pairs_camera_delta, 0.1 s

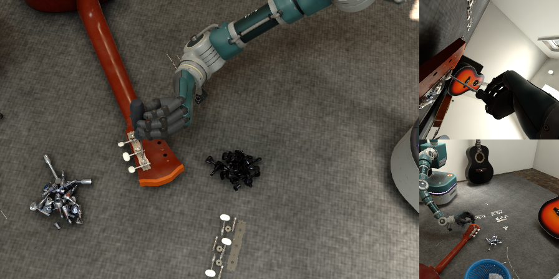R -130 -25 961, -88 39 -28, 47 68 -55, 19, tips 4 28 123, 22 61 125, 4 63 126, -12 63 124, -27 63 109. Camera 1004, 8 -46 -88

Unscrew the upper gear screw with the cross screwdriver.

position x=+1 y=+2 z=+3 rotation rx=+0.5 ry=-3.1 rz=-4.8 grip=-15 thumb thumb_x=+5 thumb_y=+21 thumb_z=-6 index index_x=-1 index_y=-11 index_z=-4 middle middle_x=+0 middle_y=-8 middle_z=-3 ring ring_x=+0 ring_y=-4 ring_z=-1 little little_x=+0 little_y=+0 little_z=+0
